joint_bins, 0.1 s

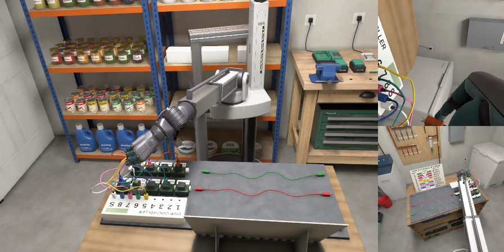R joints 27 103 275 -43 -57 -17, 753 -523 210, -29 -75 -59, 93 -36 0, 0, tips 17 39 122, 16 60 122, 7 32 70, -8 29 64, -17 31 56. Torso joints 555. Base. Camera 1678 -334 925, -84 4 -54, 9 99 -7

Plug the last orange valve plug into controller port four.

123 125 131 124 127 134 0 127 126 130 128 129 129 128 128 128 128 128 128 128 128 128 128 128 128 128
